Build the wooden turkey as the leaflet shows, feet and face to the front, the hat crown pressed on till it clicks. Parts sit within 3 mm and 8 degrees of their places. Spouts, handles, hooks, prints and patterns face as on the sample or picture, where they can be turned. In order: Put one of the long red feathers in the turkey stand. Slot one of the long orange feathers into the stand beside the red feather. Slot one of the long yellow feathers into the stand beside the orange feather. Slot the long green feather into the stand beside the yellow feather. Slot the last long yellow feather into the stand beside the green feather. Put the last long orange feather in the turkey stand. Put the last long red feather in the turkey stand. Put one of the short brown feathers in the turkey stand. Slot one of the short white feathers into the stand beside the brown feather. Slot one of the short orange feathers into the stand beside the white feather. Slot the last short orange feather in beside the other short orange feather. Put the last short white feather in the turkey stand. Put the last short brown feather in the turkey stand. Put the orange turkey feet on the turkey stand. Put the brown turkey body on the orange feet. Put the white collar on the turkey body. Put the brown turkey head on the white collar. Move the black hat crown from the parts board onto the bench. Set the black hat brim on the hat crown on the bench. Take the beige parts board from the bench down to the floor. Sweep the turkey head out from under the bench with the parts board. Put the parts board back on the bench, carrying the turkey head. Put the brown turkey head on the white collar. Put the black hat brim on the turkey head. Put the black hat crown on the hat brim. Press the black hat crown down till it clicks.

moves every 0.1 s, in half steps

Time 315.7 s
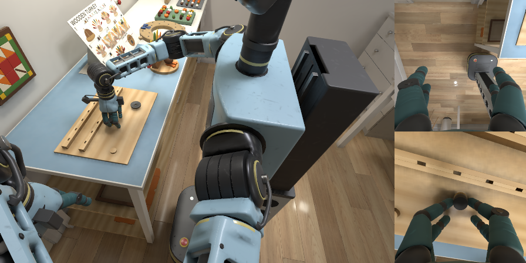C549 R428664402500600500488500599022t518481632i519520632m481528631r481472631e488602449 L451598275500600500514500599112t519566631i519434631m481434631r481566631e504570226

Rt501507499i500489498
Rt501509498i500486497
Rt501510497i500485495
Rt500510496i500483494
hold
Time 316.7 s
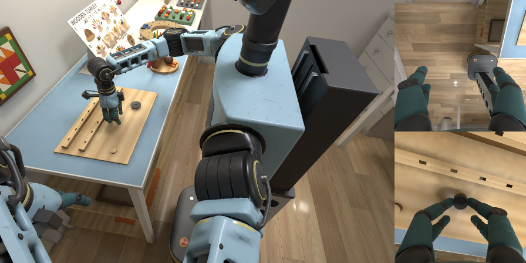C549 R430660405500600500488500599020t519482631i519519632m481528631r481472631e489600451 L451598274500600500514500599112t519566631i519434631m481434631r481566631e504570226

R547462594
R556474615499500502500
R563484624
R567492630
R567498630500500500500
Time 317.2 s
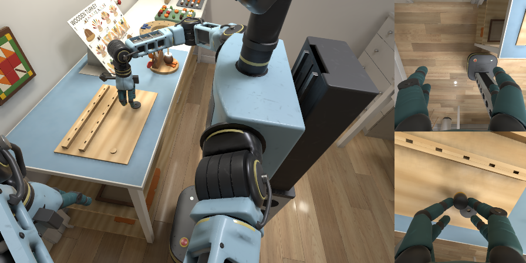C549 R440655427498600499488500599020t519482631i519519632m481528631r481472631e504595466 L451598275500600500514500599112t519566631i519434631m481434631r481566631e504570226

R567504628
R567508628500500500500
R570512627501500503500
R570514627
R570516627
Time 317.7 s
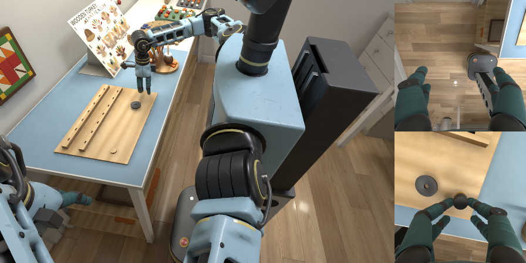C549 R453657452497600499488500599020t519482631i519519632m481528631r481472631e525588476 L451598275500600500514500599112t519566631i519434631m481434631r481566631e504570226

R568518627
R566520621500500500500
R556526604
R544532580
R527536548
